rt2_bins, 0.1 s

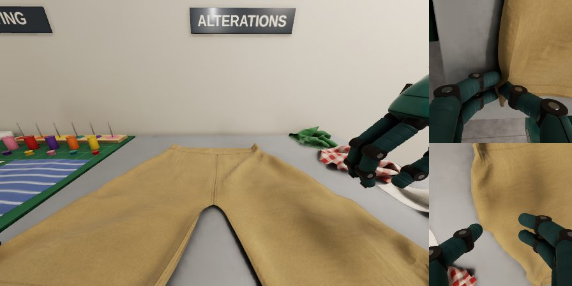R 382 -267 867, 7 12 -99, 6 99 12, 44, tips 0 -31 145, 12 30 147, -12 30 147. L 298 303 785, 0 -10 -100, 1 -100 10, 0, tips 0 6 142, 12 -8 145, -12 -9 145. Base. Head 0 23. Camera 196 0 1002, 92 0 -39, 0 -100 0

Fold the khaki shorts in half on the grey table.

0 138 134 135 122 126 126 166 128 128 128 128 128 128 128 128 128 128 128 128 128 128 128 255 128 128 128 128 128 128 128 128 128 128 128 128 128 128
